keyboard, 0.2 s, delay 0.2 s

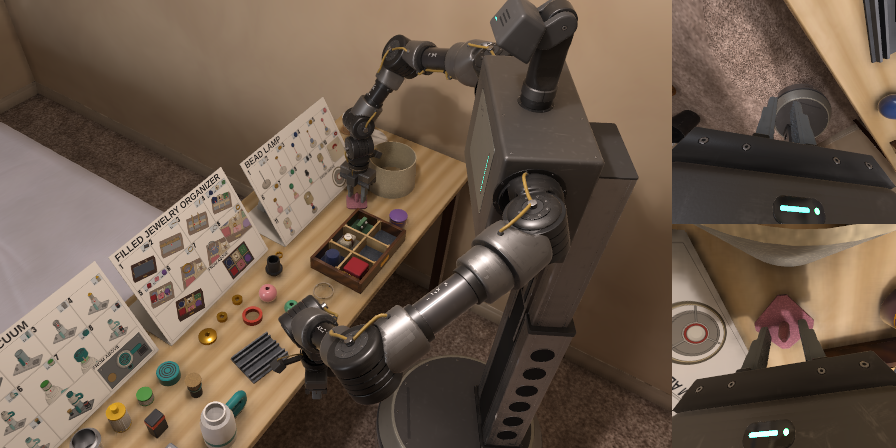R 83 1381 1502, 0 100 0, 83 0 -56, 39. L -32 1278 731, 0 100 0, -1 0 100, 20. Base. Camera 1410, 1 71 70, 100 -1 0

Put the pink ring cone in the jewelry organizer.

R> x30
